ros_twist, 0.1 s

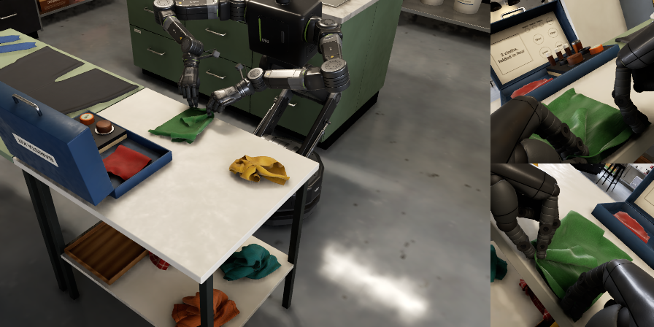R 509 -100 19, 6 19 -98, 89 42 14, 24, tips 15 27 124, 24 67 126, 6 67 126, -10 40 66, -22 39 60. L 536 1 27, 27 -41 -87, -87 28 -41, 0, tips 17 -40 125, 24 -51 126, 6 -51 126, -10 -43 55, -22 -42 51. Base. Camera 1798 1052 1044, -65 -45 -61, -59 81 3

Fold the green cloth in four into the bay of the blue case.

right_twist: {linear: {x: -0.010, y: -0.008, z: 0.000}, angular: {x: 0.00, y: 0.00, z: 0.00}}
right_gripper: {position: 0.024}
right_thumb: {thumb_x: 0.000, thumb_y: 0.000, thumb_z: 0.000}
right_index: {index_x: 0.000, index_y: 0.000, index_z: 0.000}
right_middle: {middle_x: 0.000, middle_y: 0.000, middle_z: 0.000}
right_ring: {ring_x: 0.000, ring_y: 0.000, ring_z: 0.000}
right_little: {little_x: 0.000, little_y: 0.000, little_z: 0.000}
left_twist: {linear: {x: 0.000, y: 0.000, z: 0.000}, angular: {x: 0.00, y: 0.00, z: 0.00}}
left_gripper: {position: 0.000}
left_thumb: {thumb_x: 0.000, thumb_y: 0.000, thumb_z: 0.000}
left_index: {index_x: 0.000, index_y: 0.000, index_z: 0.000}
left_middle: {middle_x: 0.000, middle_y: 0.000, middle_z: 0.000}
left_ring: {ring_x: 0.000, ring_y: 0.000, ring_z: 0.000}
left_little: {little_x: 0.000, little_y: 0.000, little_z: 0.000}
cmd_vel: {linear: {x: 0.000, y: 0.000}, angular: {z: 0.00}}
